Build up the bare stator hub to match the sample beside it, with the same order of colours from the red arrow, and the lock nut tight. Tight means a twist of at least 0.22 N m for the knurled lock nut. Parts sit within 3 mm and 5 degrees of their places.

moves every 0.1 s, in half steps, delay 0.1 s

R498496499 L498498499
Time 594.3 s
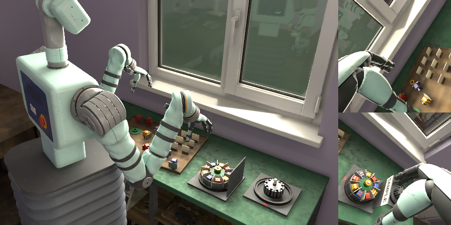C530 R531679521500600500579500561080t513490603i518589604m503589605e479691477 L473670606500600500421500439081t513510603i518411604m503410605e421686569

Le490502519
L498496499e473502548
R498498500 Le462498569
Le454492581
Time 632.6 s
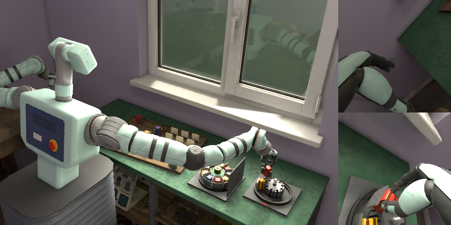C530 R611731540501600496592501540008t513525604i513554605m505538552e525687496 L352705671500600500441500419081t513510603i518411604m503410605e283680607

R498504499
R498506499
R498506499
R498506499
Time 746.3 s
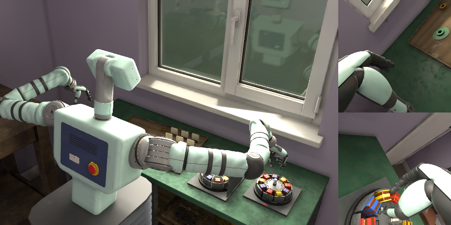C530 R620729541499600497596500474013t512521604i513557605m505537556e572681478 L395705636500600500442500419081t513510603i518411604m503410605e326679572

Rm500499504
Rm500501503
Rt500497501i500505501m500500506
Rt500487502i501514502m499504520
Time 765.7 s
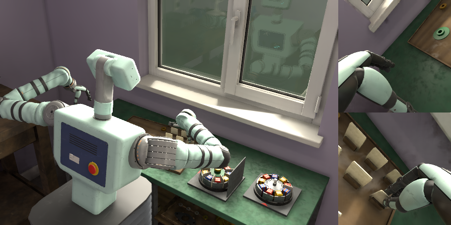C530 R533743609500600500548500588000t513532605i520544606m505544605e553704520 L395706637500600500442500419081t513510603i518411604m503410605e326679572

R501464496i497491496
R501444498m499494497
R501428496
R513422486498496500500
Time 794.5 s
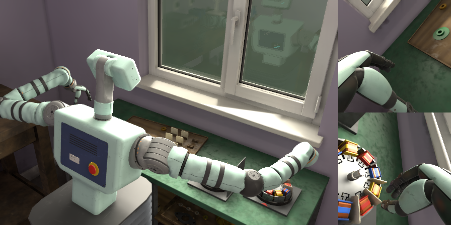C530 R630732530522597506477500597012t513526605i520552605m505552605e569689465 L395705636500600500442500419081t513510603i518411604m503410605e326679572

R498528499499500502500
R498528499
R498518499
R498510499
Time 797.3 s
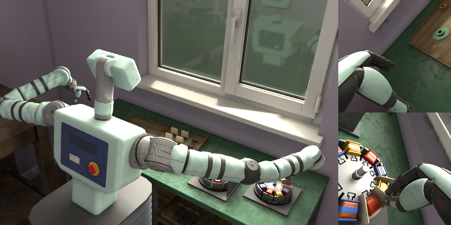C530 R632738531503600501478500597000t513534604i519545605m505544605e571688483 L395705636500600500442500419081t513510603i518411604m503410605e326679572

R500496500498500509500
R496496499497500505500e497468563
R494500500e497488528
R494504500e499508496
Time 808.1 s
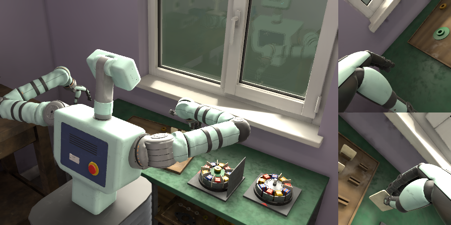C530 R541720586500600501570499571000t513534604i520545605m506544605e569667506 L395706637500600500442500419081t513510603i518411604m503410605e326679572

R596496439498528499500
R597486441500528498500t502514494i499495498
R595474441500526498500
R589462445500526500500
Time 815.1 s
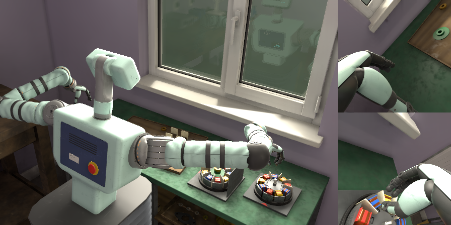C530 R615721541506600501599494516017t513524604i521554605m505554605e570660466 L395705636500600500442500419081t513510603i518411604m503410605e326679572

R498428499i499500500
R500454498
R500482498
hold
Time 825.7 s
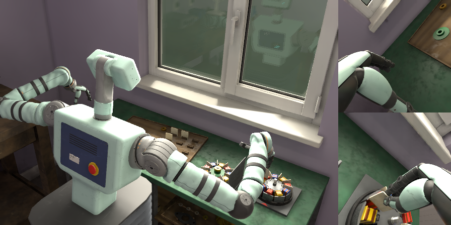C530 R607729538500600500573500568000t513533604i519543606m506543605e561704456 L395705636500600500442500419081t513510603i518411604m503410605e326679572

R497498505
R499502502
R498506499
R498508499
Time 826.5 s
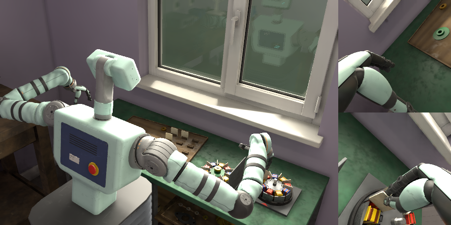C530 R606732538500600498572502570000t512533604i519543605m506543605e561705457 L395705636500600500442500419081t513510603i518411604m503410605e326679572

R498502499
R500502498
R500506498
R500510498498500500500
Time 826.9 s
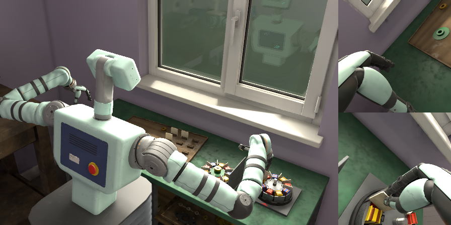C530 R606732539500600498572501570000t512533604i519543605m506543605e561705457 L395705636500600500442500419081t513510603i518411604m503410605e326679572

R500498498500500500500
R500496498500500500500
hold
hold
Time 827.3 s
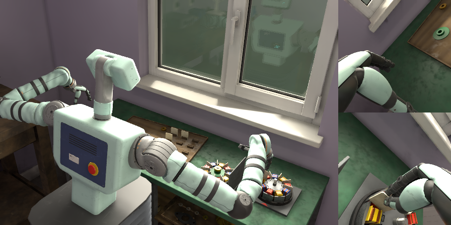C530 R606732539500600498572502570000t512533604i519543605m506543605e561705457 L395706637500600500442500419081t513510603i518411604m503410605e326679572

hold
hold
hold
R500496498
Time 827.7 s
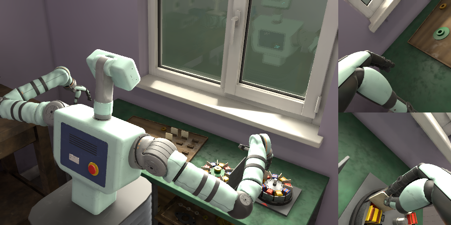C530 R606732539500600498572502570000t512533604i519543605m506543605e561705457 L395705636500600500442500419081t513510603i518411604m503410605e326679572

R500494498
R502494500
R502494500500498498500
R502498500
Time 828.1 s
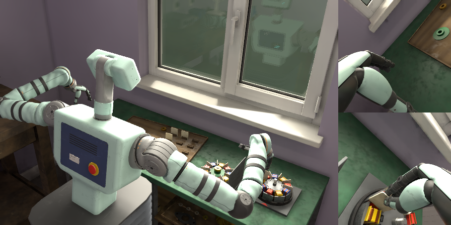C530 R606732539500600498571502570000t512533604i519543605m506543605e561705457 L395705636500600500442500419081t513510603i518411604m503410605e326679572

R500502500
R500502498
R500502498
R500502498
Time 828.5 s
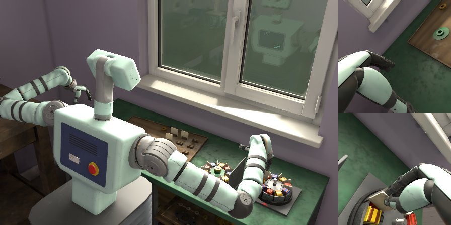C530 R607733539500600498571501570000t512533604i519543605m506543605e561705457 L395705636500600500442500419081t513510603i518411604m503410605e326679572

R500504498
R500506498
R498506499
R498506499
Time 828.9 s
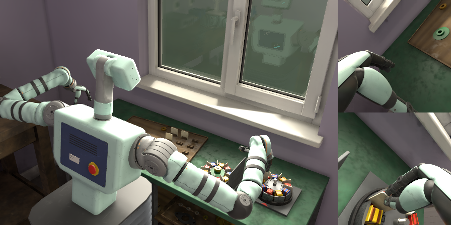C530 R607735539500600497571502570000t512533604i519543605m506543605e561706457 L395705636500600500442500419081t513510603i518411604m503410605e326679572

R500506498
R501508498
R500508498
R500508498
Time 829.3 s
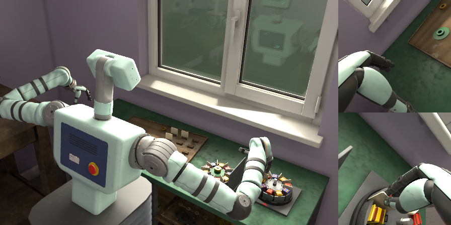C530 R607737539500600497571501570000t512533604i519543605m506543605e560707457 L395705636500600500442500419081t513510603i518411604m503410605e326679572

R500508498
R500508498
R500508498
hold
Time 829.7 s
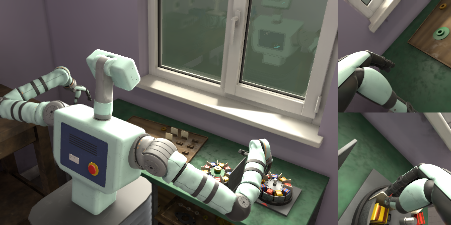C530 R607739538500600497571501570000t512533604i519543605m505543605e559708457 L395705636500600500442500419081t513510603i518411604m503410605e326679572

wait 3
Rt501507498i499496499m500497499
Rt500501500i500499500m500499500
Rt500499500i500501500m500501500
Rt500499500i500502500m500502500
Rt500498499i500503499m500503499
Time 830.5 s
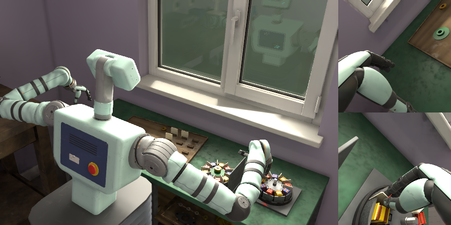C530 R607739539500600497571501570001t512530605i520544606m506544606e559708457 L395705636500600500442500419081t513510603i518411604m503410605e326679572

R497498497t500498500i500503500m500503500
Rt500496500i500504500m500504500
R497494497t500497500i500505500m500505500
R498476499t500499500
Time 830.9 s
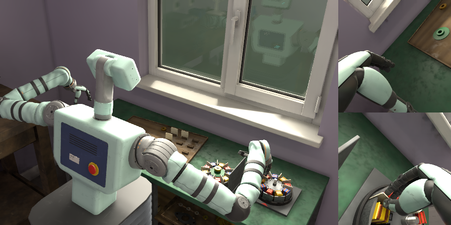C530 R607739538500600497571501570007t512528604i519548606m506548605e559708457 L395705636500600500442500419081t513510603i518411604m503410605e326679572

R500458498
R498446500
R497440503t500498500i500504500m500503500
R485442514500498500500t500497500m500504500
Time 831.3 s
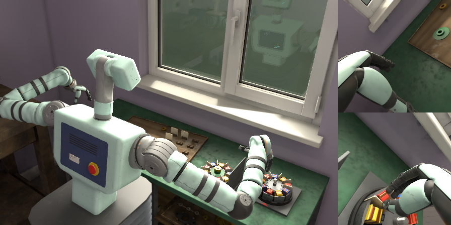C530 R606730538501600498571501570011t512527604i519551605m506551605e562702457 L395705636500600500442500419081t513510603i518411604m503410605e326679572

R470442530500496500500
R456440548500496502500e520480540
R442440564500494502500e520482555
R433460572500492500500e516492564
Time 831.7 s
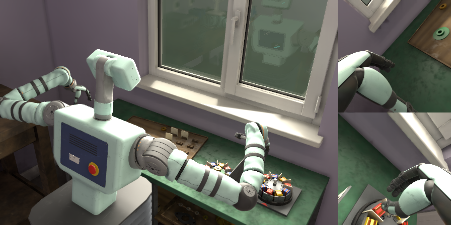C530 R599718547500600498569502572017t512525604i519554605m506555605e566697465 L395705636500600500442500419081t513510603i518411604m503410605e326679572

R431486577502492500500
R431508577502492501500
R432522575500492502500
R435534572502494500500
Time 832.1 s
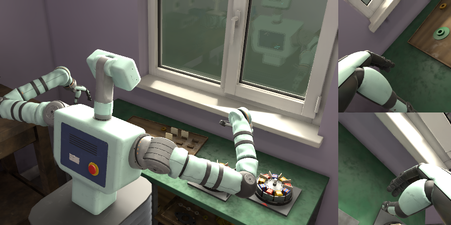C530 R584717564500600498565502576017t512524604i519554605m506555605e567700480 L395705637500600500442500419081t513510603i518411604m503410605e326679572

R437540569502494500500
R433534570502492501500e474536570
R432520575502492501500
R431508577502492500500
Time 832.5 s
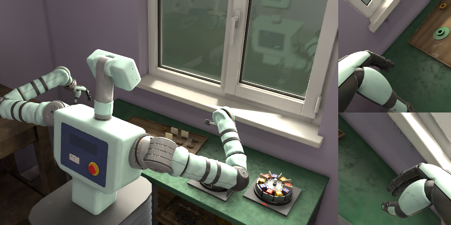C530 R569725580500600498561502579017t512524604i519554605m506555605e562706495 L395705636500600500442500419081t513510603i518411604m503410605e326679572

R431500577502492500500
R429498578502492501500
R430496575502492500500
R430496575502492500500
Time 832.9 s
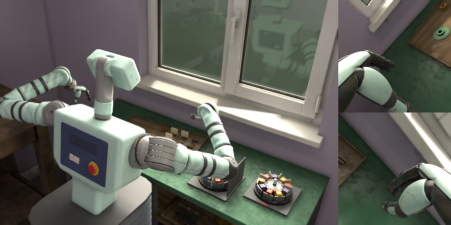C530 R554726598500600498556501583017t512524604i519554605m506555605e555707513 L395706637500600500442500419081t513510603i518411604m503410605e326679572

R431496577502492501500
R431496577502492501500
R432498575502492500500
R438502567502494500500
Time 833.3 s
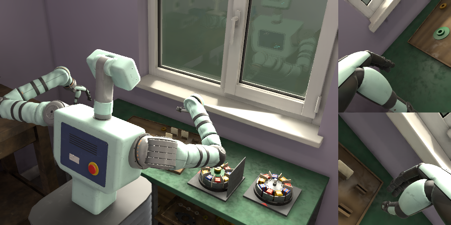C530 R538726616500600498551501586017t512524604i519554605m506555605e545703530 L395706637500600500442500419081t513510603i518411604m503410605e326679572

R447506559502494501500
R460512545
R472520530504496499500
R483526516
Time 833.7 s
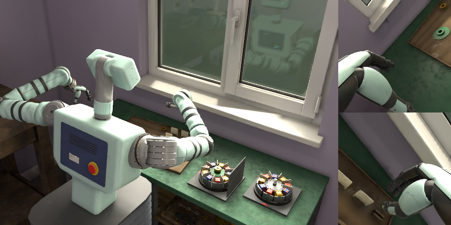C530 R528728628500600499548501588017t512524604i519554605m506555605e536701538 L395706637500600500442500419081t513510603i518411604m503410605e326679572

R491526506
R498516500
hold
hold
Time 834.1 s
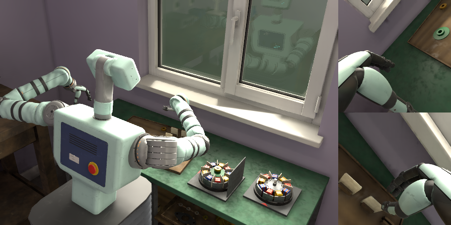C530 R526733630501600500547500588017t512524604i519554605m506555605e534702538 L395706637500600500442500419081t513510603i518411604m503410605e326679572

hold
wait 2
R503496495
hold
hold
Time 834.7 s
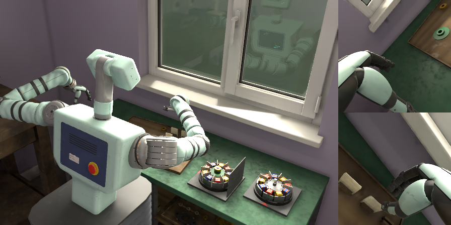C530 R526733630501600500547500588017t512524604i519554605m506555605e535703538 L395706637500600500442500419081t513510603i518411604m503410605e326679572

hold
R501516498
R501534498500500502500
R500536498
R500530498t500502500i501498500m500498500
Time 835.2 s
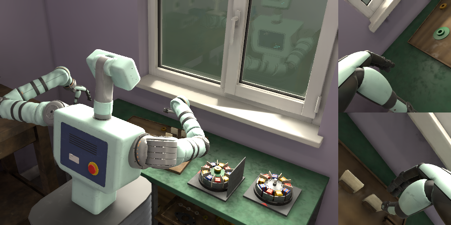C530 R526738630500600500547500588017t512524604i519554605m506555605e534705537 L395706637500600500442500419081t513510603i518411604m503410605e326679572

R499522496t501503500i500499500m500499500
R501514496t501507498i500497499m499497499
R501504498500500500500t500504500i500496500m500496500
Ri500496500m500496500
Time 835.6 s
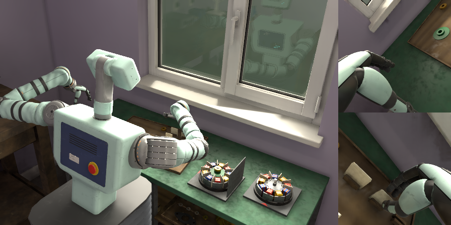C530 R526743630500600500547500588011t513529603i520552605m505553605e533706537 L395706637500600500442500419081t513510603i518411604m503410605e326679572

Rm500496500
Rt500502500i500496500m500496500
Rt500503500i500496500m500496500
Rt500504500i500495500m500496500
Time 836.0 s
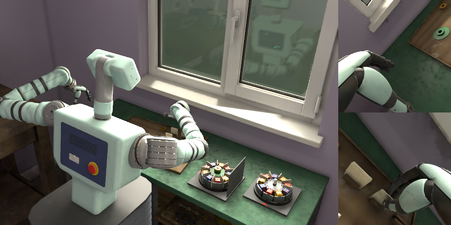C530 R526743630500600500547500588005t513530604i520548605m505548605e533706537 L395706637500600500442500419081t513510603i518411604m503410605e326679572

Ri500495500m500495500
Rt500501500m500497500
Rt501505498i499498499m500499499
Rt501511496i499497498m499497498
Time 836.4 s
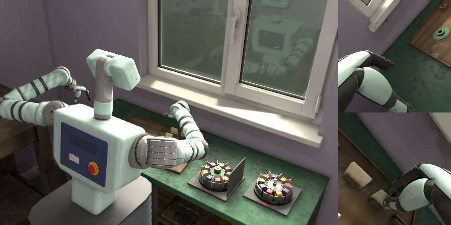C530 R526743630500600500547500588001t513531605i520544606m506544605e533706537 L395706637500600500442500419081t513510603i518411604m503410605e326679572

Rt502515494i498495497m499495497
hold
Ri498493497m500493497
R499496496
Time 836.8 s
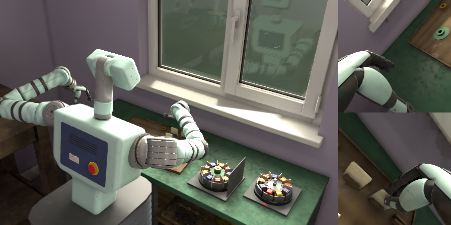C530 R526743630500600500547500588000t513534604i519545605m505545605e533706537 L395706637500600500442500419081t513510603i518411604m503410605e326679572

R499482496
R499466496t501513495
R500446498
R501428496e509470512
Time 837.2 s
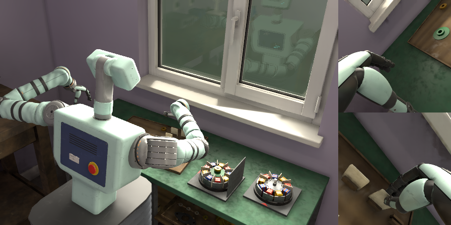C530 R526739630500600500547500588000t513534604i519545605m506544605e534704538 L395706637500600500442500419081t513510603i518411604m503410605e326679572

R510422483e521470503
R521426468500498500500
R537442450500494500500
R551460434500492500500
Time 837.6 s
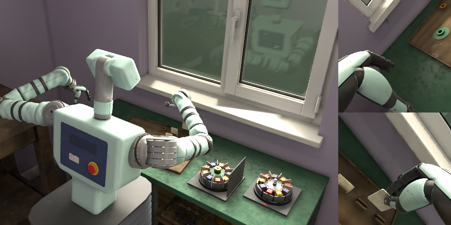C530 R529723626500600500546500589000t513534604i519545605m506544605e541701534 L395706637500600500442500419081t513510603i518411604m503410605e326679572

R559478421498492500500
R563492414498492500500
R565498412498492500500
R565500412498490500500
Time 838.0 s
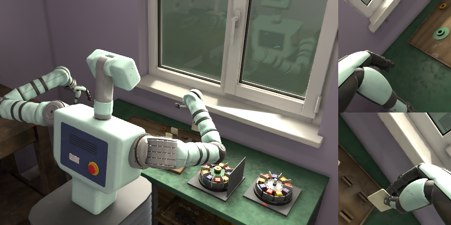C530 R542720609500600501541499591000t513534604i519545605m506544605e553704518 L395706637500600500442500419081t513510603i518411604m503410605e326679572

R565500412498490500500
R565498412498492500500
R567498411498492500500
R565498412498490500500
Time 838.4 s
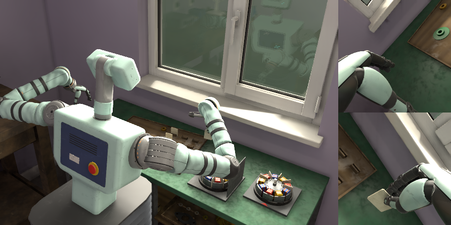C530 R556719590500600500534500594000t513534604i519545605m506544605e562705499 L395706637500600500442500419081t513510603i518411604m503410605e326679572

R563486414499490502500
R564470416499492502500t501512496m498493496e519480421
R560458419500492500500e515474428
R558452420500492500500e514466433
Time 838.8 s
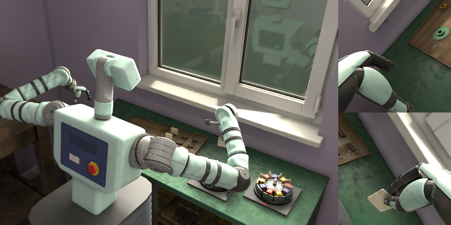C530 R570715572500600500528500596000t513534604i519545605m505544605e566701480 L395705636500600500442500419081t513510603i518411604m503410605e326679572

R560454419498492500500e510466434
R562464417498492500500e504472435
R563478414498492500500e496484435
R563494414498492500500e489494441
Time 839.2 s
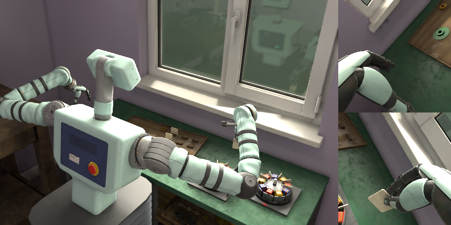C530 R583707555500600500521500598000t513534604i519545605m504544605e567696466 L395705636500600500442500419081t513510603i518411604m503410605e326679572

R563512414500492500500e485506446
R562528417500492498500e480518453
R552546429498492499500
R542556444498494500500
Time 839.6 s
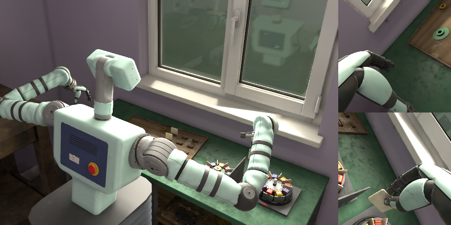C530 R596711537500600501515499599000t513534604i519545605m504544605e563699455 L395705636500600500442500419081t513510603i518411604m503410605e326679572

R531562457
R521558468498498499500
R512550481
R502540493t500513495i499494498e487530505
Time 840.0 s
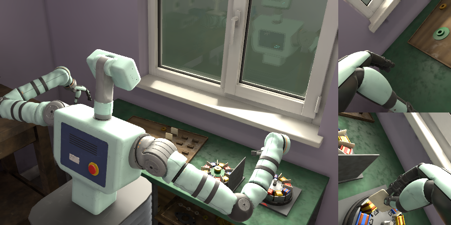C530 R602724529500600500512500599000t513534604i519545605m504544605e559706453 L395705636500600500442500419081t513510603i518411604m503410605e326679572

R500524498500500500500
hold
hold
hold
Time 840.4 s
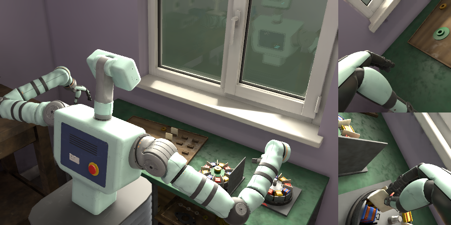C530 R602729529500600500512500599000t512534604i519545605m504544605e558709453 L395705636500600500442500419081t513510603i518411604m503410605e326679572

hold
hold
R498498500
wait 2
R498496499502500500500
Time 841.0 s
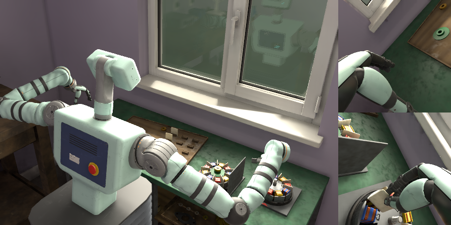C530 R602729529500600500512501599000t512534604i519545605m504544605e558709453 L395705636500600500442500419081t513510603i518411604m503410605e326679572

R498498500508498500500
R498502500515494500500
R500504498
R500504498
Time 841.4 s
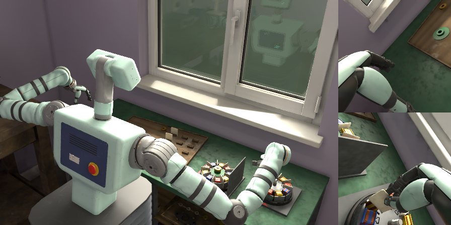C530 R602730529499600506509494599000t512534604i519545605m504544605e556711453 L395705636500600500442500419081t513510603i518411604m503410605e326679572

R500504500
R500506498
R500506498
R498504499
